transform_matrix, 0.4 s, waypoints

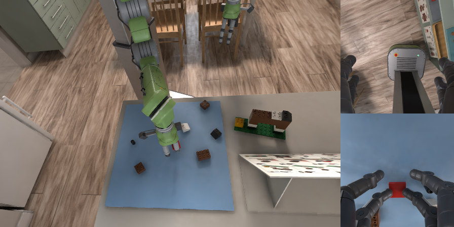R 328 -514 912, 0 0 -100, -63 77 0, 40, tips 19 -28 147, 18 28 147, -18 16 149, -18 -16 149. L 370 117 987, 0 0 -100, 0 -100 0, 126, tips 18 74 147, 18 -74 147, -18 -74 147, -18 74 147. Base. Camera 526 -744 1565, -33 46 -83, 90 42 -13
right matrix: -0.774 -0.634 0.001 0.328 -0.634 0.774 -0.004 -0.514 0.002 -0.003 -1.000 0.912; gripper: 0.040; thumb: 0.019 -0.028 0.147; index: 0.018 0.028 0.147; middle: -0.018 0.016 0.149; ring: -0.018 -0.016 0.149
left matrix: 1.000 0.000 -0.002 0.370 0.000 -1.000 0.001 0.117 -0.002 -0.001 -1.000 0.987; gripper: 0.126; thumb: 0.018 0.074 0.147; index: 0.018 -0.074 0.147; middle: -0.018 -0.074 0.147; ring: -0.018 0.074 0.147
base: 0.000 0.000 0.000

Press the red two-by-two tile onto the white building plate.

right matrix: -0.774 -0.634 -0.001 0.327 -0.634 0.774 -0.002 -0.514 0.002 0.000 -1.000 0.919; thumb: 0.019 -0.027 0.147; middle: -0.018 -0.001 0.142; ring: -0.018 0.001 0.142
left matrix: 1.000 0.000 -0.001 0.370 0.000 -1.000 0.000 0.118 -0.001 0.000 -1.000 0.987
